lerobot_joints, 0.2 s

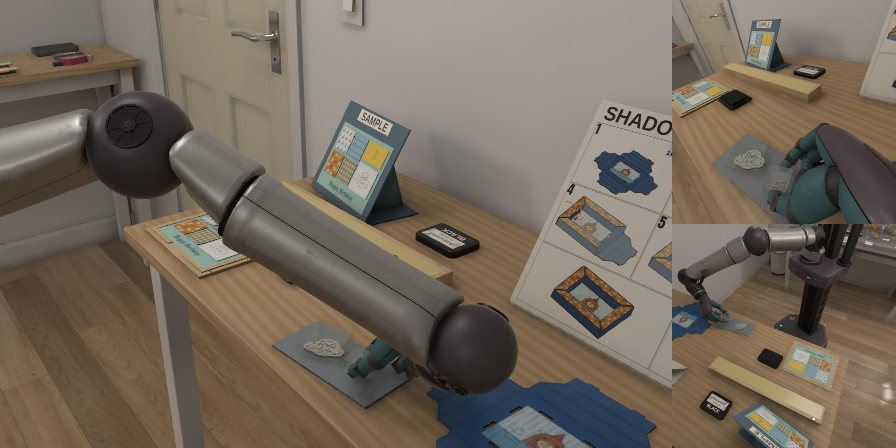R joints 6 80 -41 46 -93 -103 106, 620 -35 34, -52 47 -71, 67 74 0, 11, tips 15 29 124, 15 68 125, 7 44 70, -9 40 62, -21 39 56. Torso joints 666. Base. Camera 421 -691 533, 22 88 -43, 97 -26 -2
{"j1.pos": 5.5, "j2.pos": 80.4, "j3.pos": -41.0, "j4.pos": 46.1, "j5.pos": -92.6, "j6.pos": -102.6, "j7.pos": 105.9, "grip.pos": 12, "thumb_x.pos": 15.2, "thumb_y.pos": 29.5, "thumb_z.pos": 123.9, "index_x.pos": 14.6, "index_y.pos": 67.9, "index_z.pos": 124.7, "middle_x.pos": 6.7, "middle_y.pos": 43.8, "middle_z.pos": 70.1, "ring_x.pos": -9.4, "ring_y.pos": 39.9, "ring_z.pos": 62.4, "little_x.pos": -20.7, "little_y.pos": 39.2, "little_z.pos": 56.1, "t1.pos": 665.8, "forward.pos": 0.0, "left.pos": 0.0, "turn_left.pos": 0.0}

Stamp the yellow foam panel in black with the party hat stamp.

{"j1.pos": -1.7, "j2.pos": 72.4, "j3.pos": -41.1, "j4.pos": 61.7, "j5.pos": -89.7, "j6.pos": -96.3, "j7.pos": 106.4, "grip.pos": 0, "thumb_x.pos": 18.2, "thumb_y.pos": 60.5, "thumb_z.pos": 110.9, "index_x.pos": 20.5, "index_y.pos": 36.9, "index_z.pos": 112.0, "middle_x.pos": 6.7, "middle_y.pos": 43.8, "middle_z.pos": 67.1, "ring_x.pos": -9.9, "ring_y.pos": 39.9, "ring_z.pos": 59.4, "little_x.pos": -20.0, "little_y.pos": 39.6, "little_z.pos": 54.9, "t1.pos": 665.8, "forward.pos": 0.0, "left.pos": -0.1, "turn_left.pos": 0.0}
